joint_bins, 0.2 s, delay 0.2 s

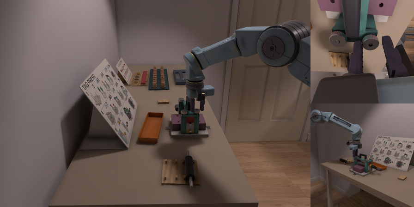R joints -3 59 -6 56 -16 78 -6, 734 11 128, -1 1 -100, -31 -95 -1, 30. Torso joints 580. Base. Camera 127 605 529, 76 -51 -41, -57 -82 -3

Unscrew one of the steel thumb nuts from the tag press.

122 132 108 123 145 134 204 108 128 128 128 128
